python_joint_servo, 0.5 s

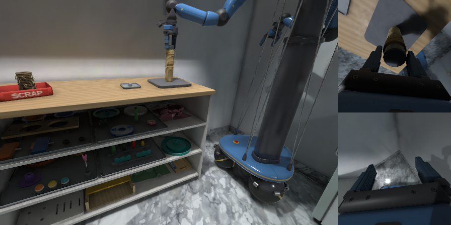R joints -32 -15 133 -15 -83 -158, 421 -67 1065, 61 8 -79, 14 -99 0, 94. L joints 99 30 74 0 -104 136, -1 741 1007, 0 0 -100, 81 -58 0, 58. Torso joints 822. Base. Camera -1140 669 996, 93 5 -37, 7 -100 4
right.servo_j([-0.562, -0.257, 2.313, -0.258, -1.442, -2.766])
right.gripper.move(0.094)
left.servo_j([1.725, 0.527, 1.284, 0.004, -1.811, 2.366])
left.gripper.move(0.058)
torso.move(0.822)
base.move(0.000, 0.000, 0.000)

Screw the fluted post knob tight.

left.servo_j([1.725, 0.525, 1.289, 0.004, -1.813, 2.489])
left.gripper.move(0.036)
